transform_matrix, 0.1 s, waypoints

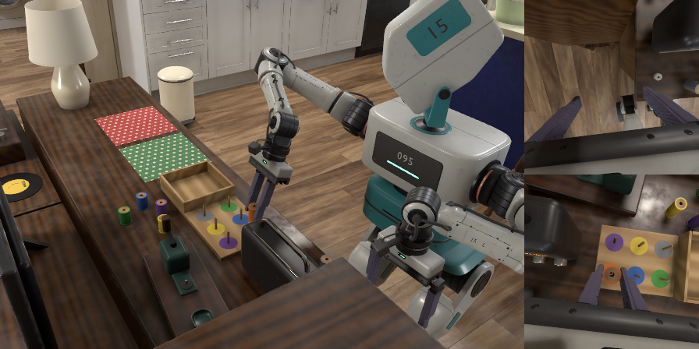R 434 -245 845, 34 -2 -94, -7 -100 0, 33. L 400 215 872, 0 0 -100, 0 -100 0, 128. Base. Camera 1070 584 1659, -52 -65 -55, -79 61 3
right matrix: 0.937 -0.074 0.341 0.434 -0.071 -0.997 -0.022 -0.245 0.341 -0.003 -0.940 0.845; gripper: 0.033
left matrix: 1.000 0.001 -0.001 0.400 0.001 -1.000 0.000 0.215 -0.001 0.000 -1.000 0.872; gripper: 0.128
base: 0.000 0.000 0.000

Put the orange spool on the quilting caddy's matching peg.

right matrix: 0.937 -0.074 0.341 0.434 -0.070 -0.997 -0.022 -0.245 0.341 -0.003 -0.940 0.830; gripper: 0.027
left matrix: 1.000 0.001 0.000 0.400 0.001 -1.000 0.000 0.215 0.000 0.000 -1.000 0.872
